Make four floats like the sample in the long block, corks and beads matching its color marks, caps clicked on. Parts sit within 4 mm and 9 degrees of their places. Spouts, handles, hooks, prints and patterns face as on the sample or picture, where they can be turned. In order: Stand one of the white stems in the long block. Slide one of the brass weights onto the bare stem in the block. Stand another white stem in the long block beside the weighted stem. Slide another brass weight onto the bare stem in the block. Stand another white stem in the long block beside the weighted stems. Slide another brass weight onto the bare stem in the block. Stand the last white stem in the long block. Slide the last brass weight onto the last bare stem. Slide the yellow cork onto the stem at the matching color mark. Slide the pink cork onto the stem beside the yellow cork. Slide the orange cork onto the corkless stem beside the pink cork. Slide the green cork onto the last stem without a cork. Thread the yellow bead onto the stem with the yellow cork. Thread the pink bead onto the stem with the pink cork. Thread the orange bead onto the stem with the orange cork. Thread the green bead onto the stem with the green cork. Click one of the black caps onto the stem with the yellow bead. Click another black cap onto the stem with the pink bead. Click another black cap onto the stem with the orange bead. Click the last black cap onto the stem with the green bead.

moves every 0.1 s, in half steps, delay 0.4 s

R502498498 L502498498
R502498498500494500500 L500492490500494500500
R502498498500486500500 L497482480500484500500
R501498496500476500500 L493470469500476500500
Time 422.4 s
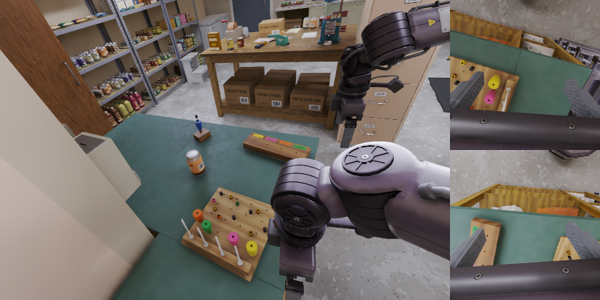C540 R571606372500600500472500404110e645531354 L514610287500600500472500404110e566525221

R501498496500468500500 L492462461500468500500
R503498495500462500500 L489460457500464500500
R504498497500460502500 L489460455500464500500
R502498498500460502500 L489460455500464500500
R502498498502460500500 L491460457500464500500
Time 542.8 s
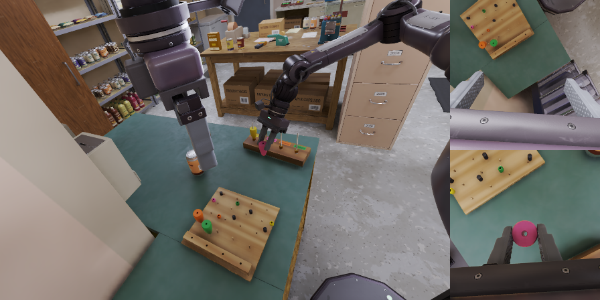C540 R515630400457586474448500585032e615545413 L480545307500600500539500408110e540478247

R538472589500496498500
R533476580502496500500
R521484557502496500500
R511494535e472488502
R502500516
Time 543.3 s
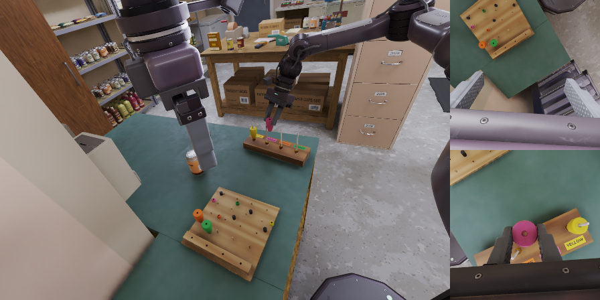C540 R526622428458586472445500583032e621545412 L480545307500600500539500408110e540478247

R499502504
R500502498
hold
hold
hold
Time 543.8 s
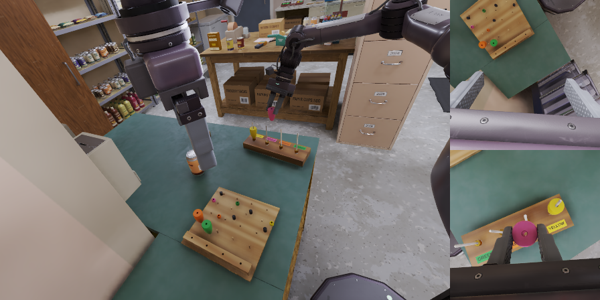C540 R529620440459587471443500582032e617542413 L480545307500600500539500408110e540478246

hold
hold
R501498494
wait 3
R490498489
R481498483
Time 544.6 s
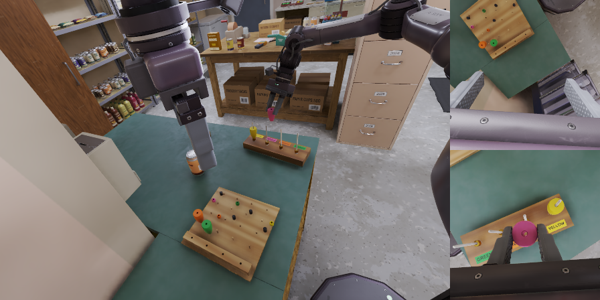C540 R529620440459587472443500582032e616543413 L480545307500600500539500408110e540478246

R477498479
R479500481
R483502484
R488502488
R495504491
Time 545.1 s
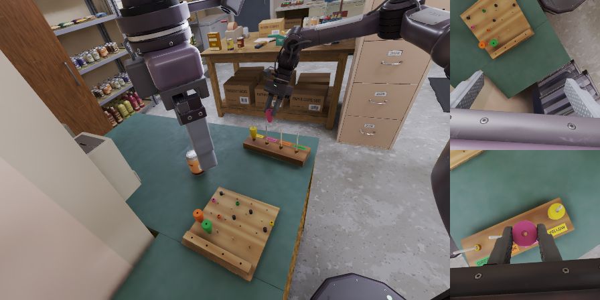C540 R526620438459587472443500582032e615542413 L480545307500600500539500408110e540478246

R499506494
R502508498
R502512498
R502526498
R502544498
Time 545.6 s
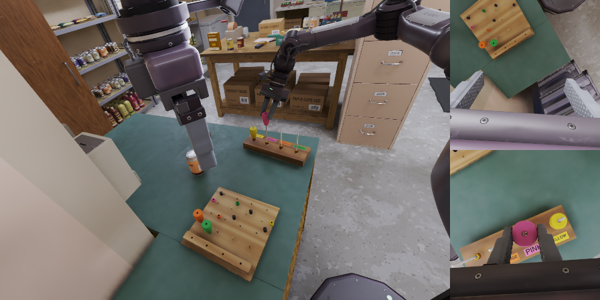C540 R522622435459587471443500582032e613543413 L480545307500600500539500408110e540478246

R502558498
R501566496
R501562496
R502552498
R502534498
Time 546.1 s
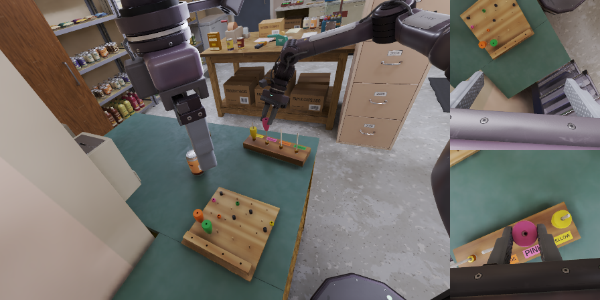C540 R522631435459587471443500582032e611544413 L480545307500600500539500408110e540478246

R504516497500500500510
R502504498
R502500498
hold
hold
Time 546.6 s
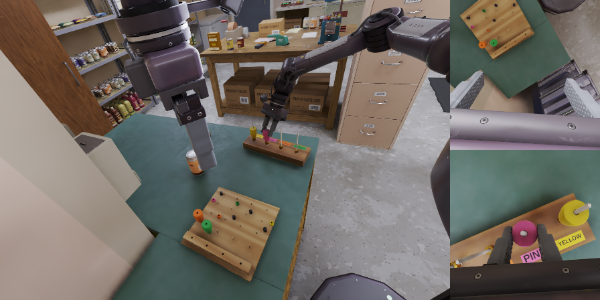C540 R522645435459587471443500582032e607549413 L480545307500600500539500408110e540478246

hold
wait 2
R499476492
R494456487
R479448471
R464454453
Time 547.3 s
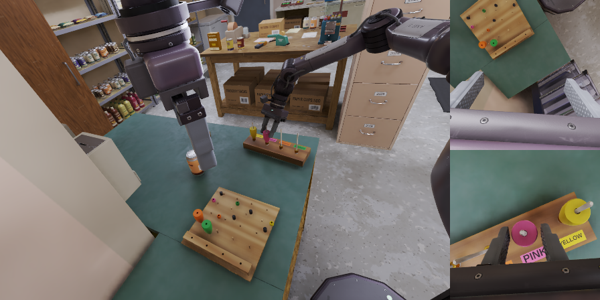C540 R522646435459587471443500582042e607550413 L480545307500600500539500408110e540478246

R447472433500502500500e478486501
R433490421e461492498
R430500416500502500500
R432506415500502500500
R433508417500502500500
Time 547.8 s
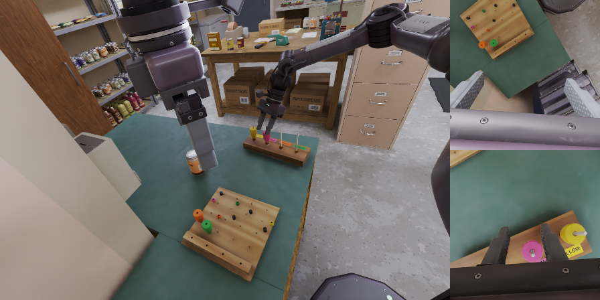C540 R516635428459586471443500582042e609547413 L480545307500600500539500408110e540478246

R433508417500504502500
R432508415
R433508417500502500500
R431508418500502500500
R433508417
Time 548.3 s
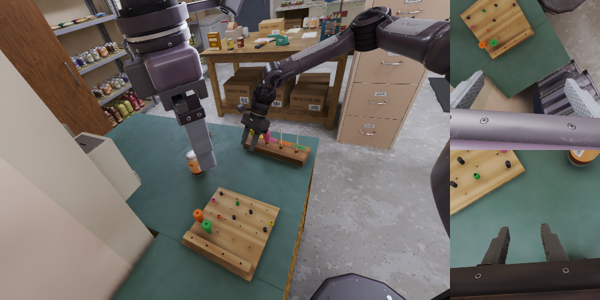C540 R497637405459587472445500583042e597547412 L480545307500600500539500408110e540478247

R433506417500502500500
R433506417502504500500
R433508417
R433508417500502502500
R433508417
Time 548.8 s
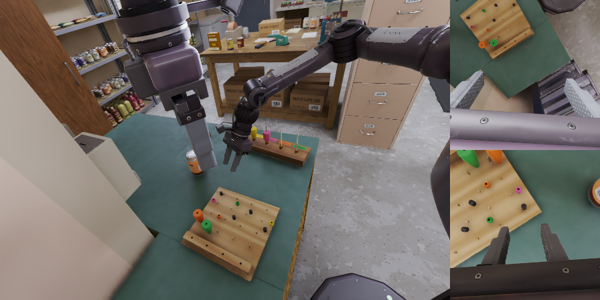C540 R477640383458587473446501584042e579550406 L480545307500600500539500408110e540478247

R435510419500504502500
R440518424
R448522437
R467524457
R484522476
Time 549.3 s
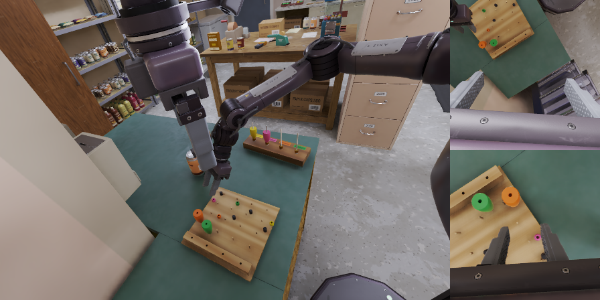C540 R458643360457587474448500586042e560555393 L480545307500600500539500408110e540478247

R496516490500502500500
R502508498
R502502502
hold
hold
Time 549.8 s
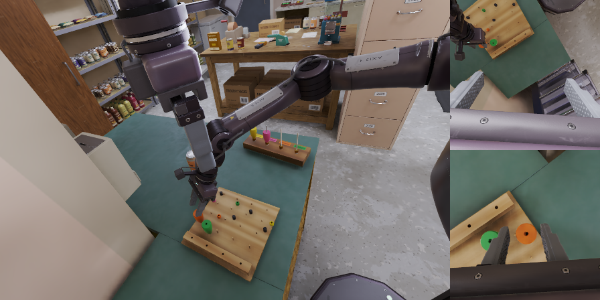C540 R448649347457587475450500586042e548560378 L480545306500600500539500408110e540478246

hold
hold
hold
R504498501
hold
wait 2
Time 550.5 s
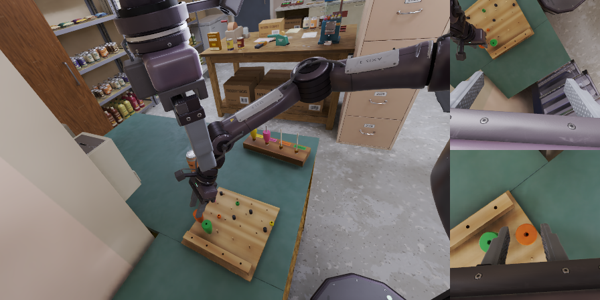C540 R447650347457587475450500587042e547561377 L480545306500600500539500408110e540478246

R504512499
R504526499
R504530497
R504526497
R504520499
R504512499
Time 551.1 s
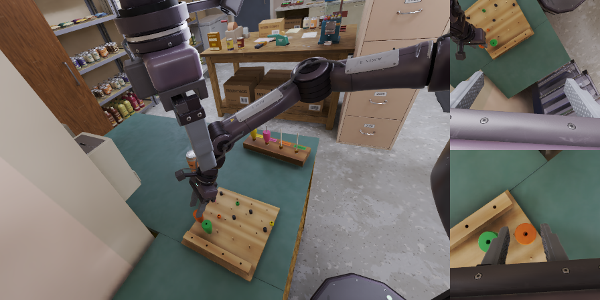C540 R448651348457587475450500587042e547562376 L480545306500600500539500408110e540478246

hold
hold
R504498497500500500487
hold
hold
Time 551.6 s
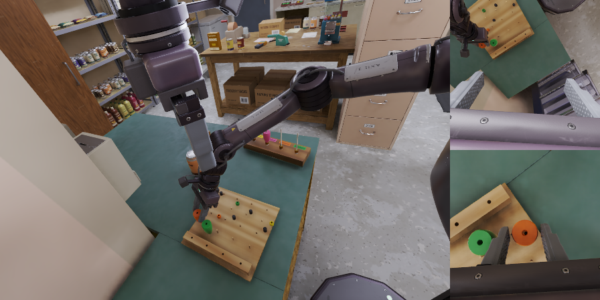C540 R448658348457587475450500587042e547566374 L480545306500600500539500408110e540478246

hold
hold
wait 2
R504498499500500500495
hold
hold
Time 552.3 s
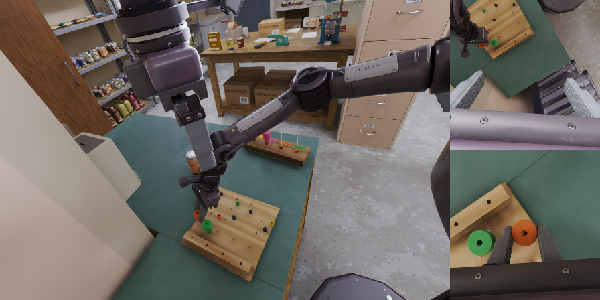C540 R448658348457587475450500587032e547566373 L480545306500600500539500408110e540478246

R511480504
R520462513
R544452534
R568452550500502500500e555462581
R578456561500504500500e563462579
R582464562500504500500
R584468562500504500500
R582468562500504498500
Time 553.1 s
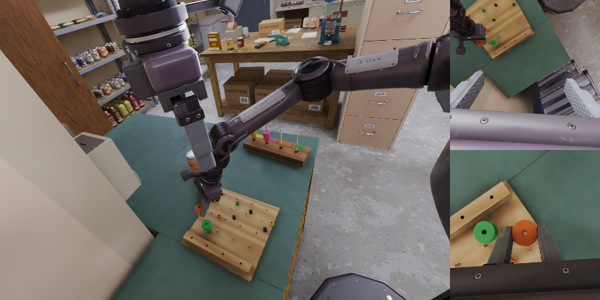C540 R452652351457587475450500587032e551561382 L480545306500600500539500408110e540478246

R582470562500504498500
R582470562500504500500
R582472562
R582470562500504500500
R582470562
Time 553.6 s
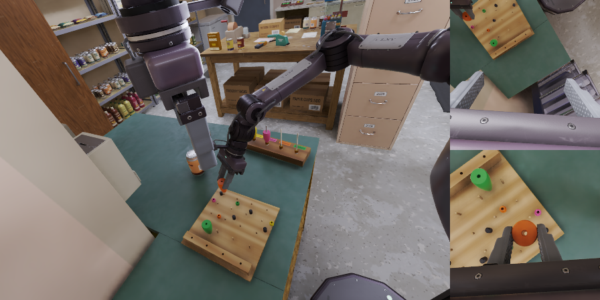C540 R474642369455587477454500589032e573553403 L480545307500600500539500408110e541478247

R582470562500504498500
R582470562500504498500
R581470562500504500500
R582470562500504500500
R582470562
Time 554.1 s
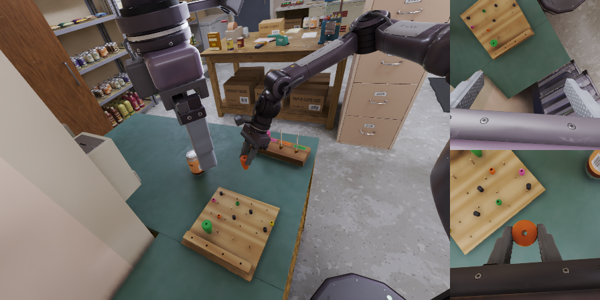C540 R497634387454586479457499590032e600548412 L480545307500600500539500408110e540478247

R582472560500504500500
R580470560
R581470562500504498500
R581472562500504498500
R571478556500504500500
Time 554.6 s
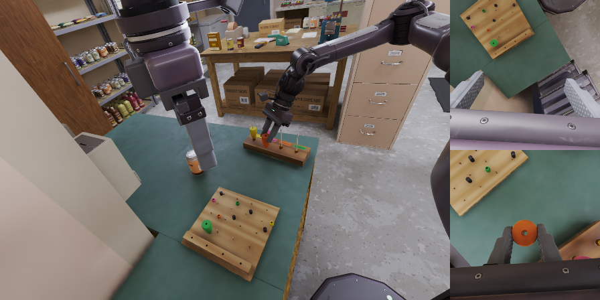C540 R520626406454586480460500592032e625547412 L480545307500600500539500408110e540478247

R558484550500504500500
R533498533
R510508515
R496510503
R493506497502502500500
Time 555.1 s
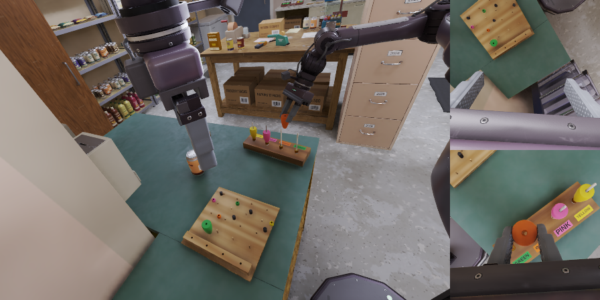C540 R541619423453586482464500593032e642549406 L480545307500600500539500408110e540479247

R495502495
hold
hold
hold
hold
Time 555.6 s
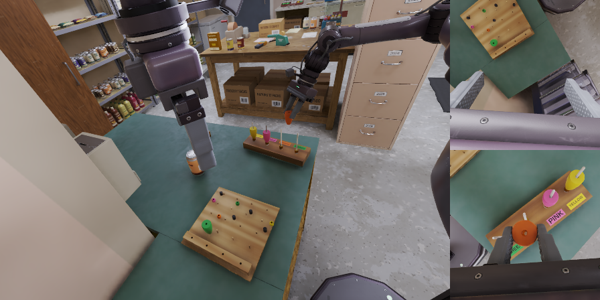C540 R545620429453587483465500594032e643548405 L480545307500600500539500408110e540479247

hold
R499498496
R499498496
hold
hold
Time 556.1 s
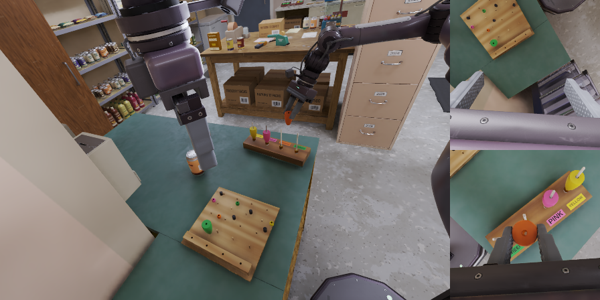C540 R544620428453587483466500594032e643548405 L480545307500600500539500408110e540479247

R489498492
R478498487
R474500488
R476500488
R480502489
R487504492
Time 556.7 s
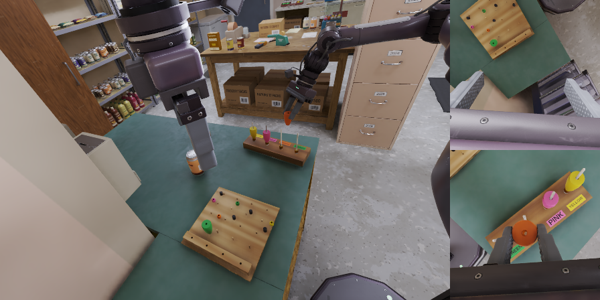C540 R543620428453586483466500594032e642548406 L480545307500600500539500408110e540479247

R495506495
R499506496
R499508496
R499512496
R502528498
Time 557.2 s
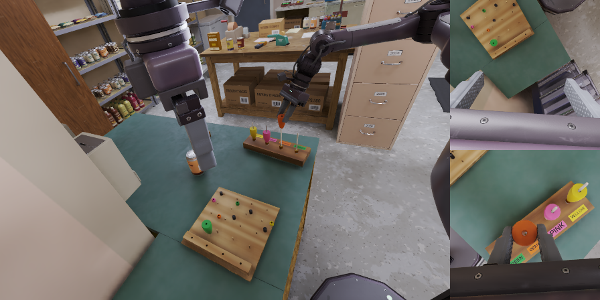C540 R537621426453587483466500594032e638548408 L480545307500600500539500408110e540478247

R504544497
R502560498
R502566498
R501562496
R502552498
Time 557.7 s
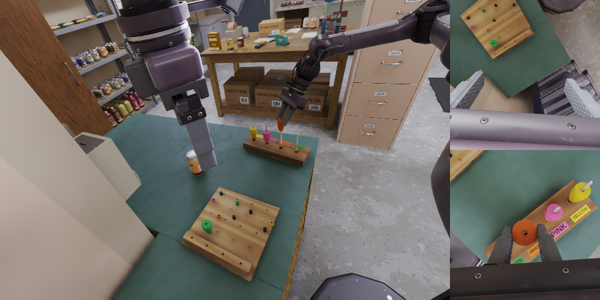C540 R536626425453587483466500594032e637548408 L480545307500600500539500408110e540478247

R502532498
R504516497500500500511
R501506496
hold
hold
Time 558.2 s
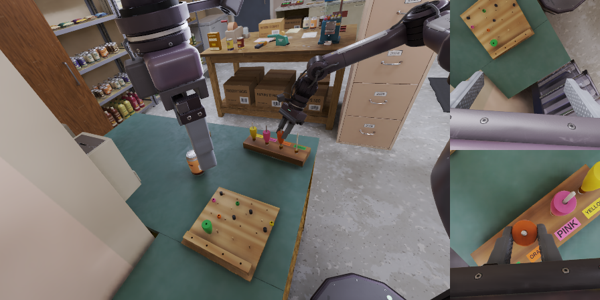C540 R536643425453587483466500594032e632549410 L480545307500600500539500408110e540478247

hold
hold
hold
hold
R502476498
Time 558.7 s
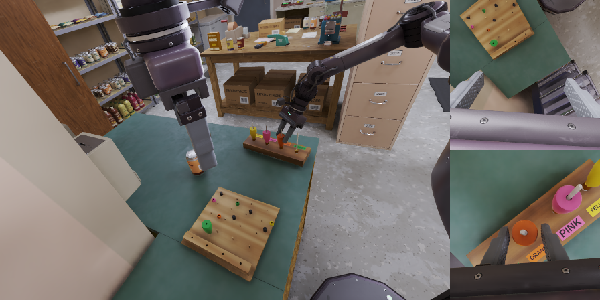C540 R537646425453587483466500594043e631550410 L480545307500600500539500408110e540478247

R499452496
R494428487
R484416478
R468430461
R451456443
R436484429
R429506422
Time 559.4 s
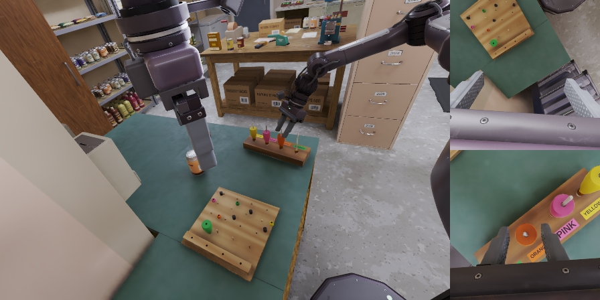C540 R536636424453586483466500594043e634549409 L480545307500600500539500408110e540478247

R429514418
R431516418
R431516418e417504511
R431516418
R429514420
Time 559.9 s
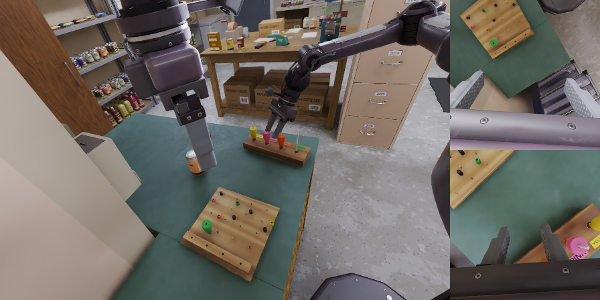C540 R521627409453587483466500594043e627549411 L480545307500600500539500408110e540479247

R429518418
R429518418
R429516420
R431516420
R431514418e403510462
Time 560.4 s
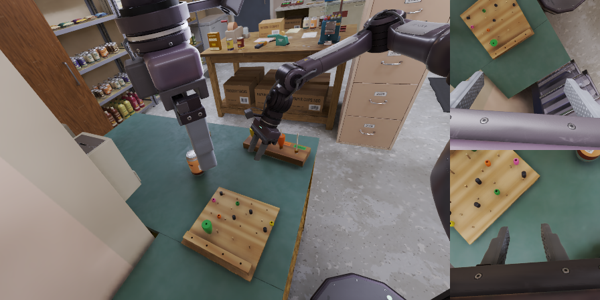C540 R502632387453587483466500594043e605551413 L480545307500600500539500408110e541479247

R431516418
R429516420
R431518420
R431518420
R436524427
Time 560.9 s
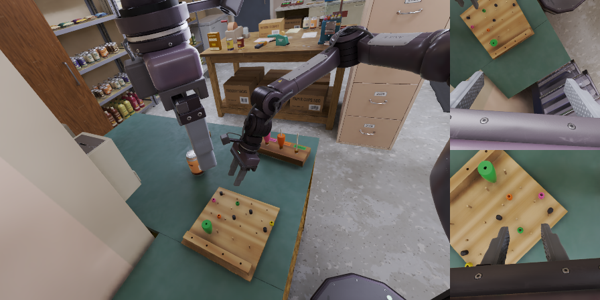C540 R481638364453587482466501594043e579555406 L480545307500600500539500408110e541479247

R445530436
R465528457
R484524478
R497518492
R500510498
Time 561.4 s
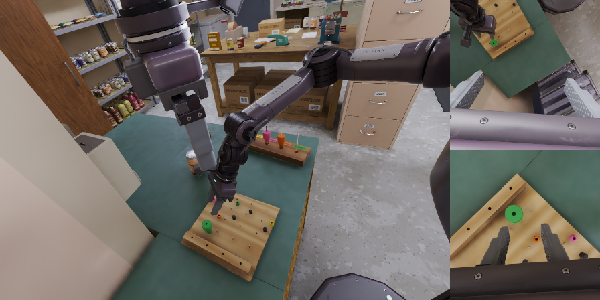C540 R462644343453587482466501594043e557560389 L480545307500600500539500408110e541479247

hold
hold
hold
hold
hold
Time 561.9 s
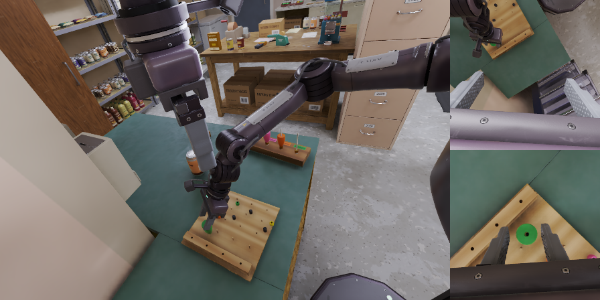C540 R456650336453587483466500594043e551564382 L480545306500600500539500408110e541478247

R506498499
hold
hold
hold
R502514500
R500526502
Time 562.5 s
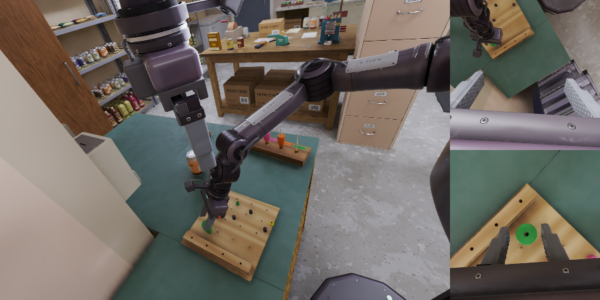C540 R456650336453587483466500594043e552564382 L480545306500600500539500408110e541479247

R502530500
R502526500
R504520499
R502510500
hold
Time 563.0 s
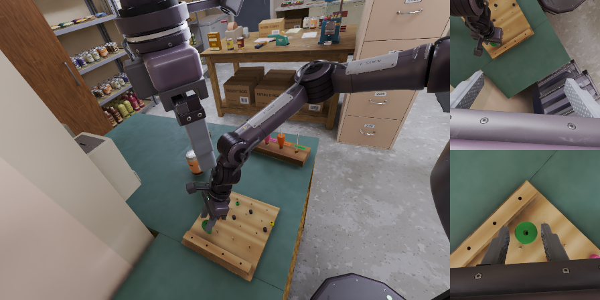C540 R456653336453587483466500594043e551565381 L480545306500600500539500408110e541479247

R502500498
R502498498500500500486
hold
R502498500
hold
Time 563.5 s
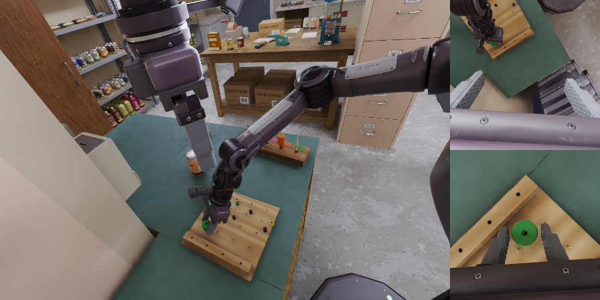C540 R456658337453587483466500594043e551568380 L480545306500600500539500408110e541479247

hold
hold
R502498500502500500495
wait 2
R509482503
R520464511
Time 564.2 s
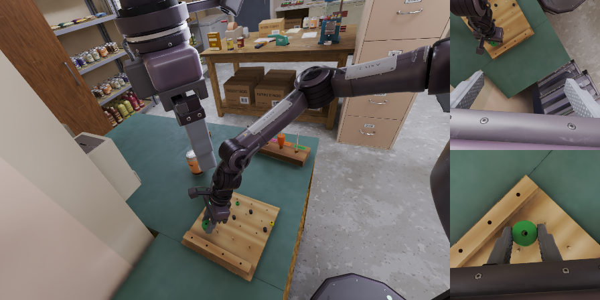C540 R456658336453587482466500594032e551568380 L480545306500600500539500408110e541479247

R541454528
R564456545
R575460555
R580466558498500500500
R580468560
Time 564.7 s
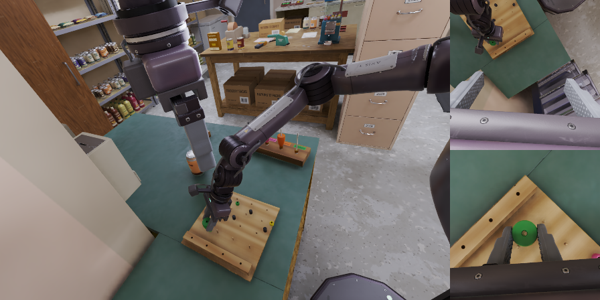C540 R458655338453587483466500594032e553566383 L480545306500600500539500408110e541479247

R580472558
R582474558e579476542
R582472558e585474537
R580472556e588478531
R580474556
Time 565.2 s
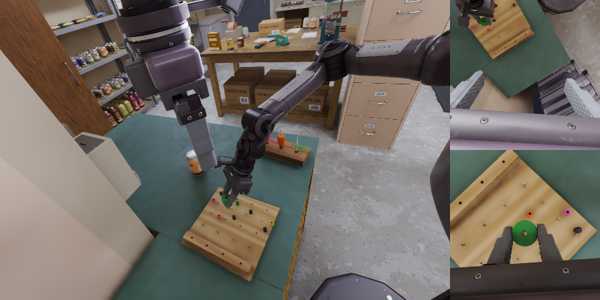C540 R478644353453586483466500594032e572559401 L480545307500600500539500408110e541479247

R580474558
R580472558
R580472558
R580472558
R580472556
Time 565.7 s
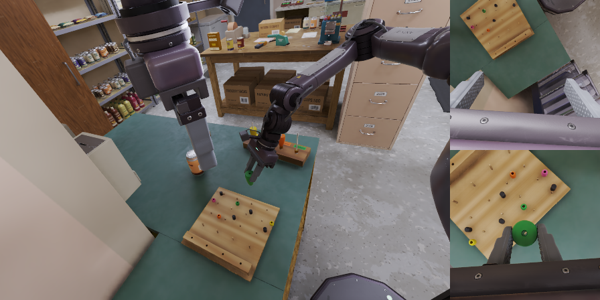C540 R500637370453586483466500594032e598553412 L480545307500600500539500408110e540479247

R582474556
R580472558
R580472558
R580474558
R580474558
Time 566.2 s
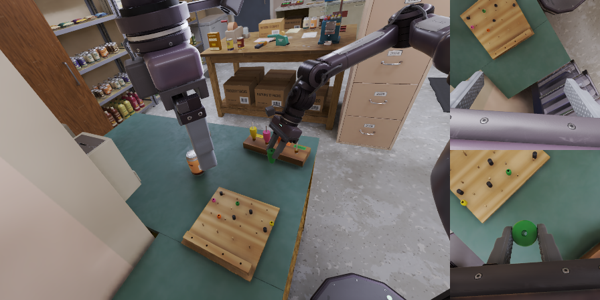C540 R522629387453586483466500594032e626549411 L480545307500600500539500408110e540479247

R580472558e557504465
R578474557
R568480550
R555490544
R527500528
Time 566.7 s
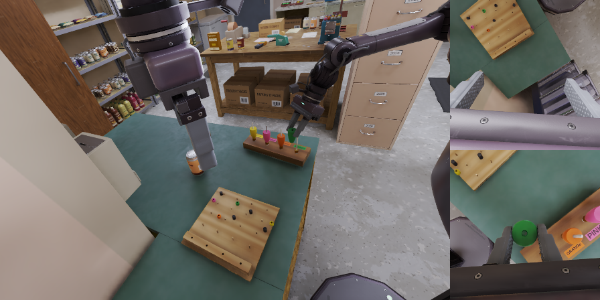C540 R544622404453586483466500594032e649547402 L480545307500600500539500408110e540479247

R504510512
R494510501
R493506495
hold
hold
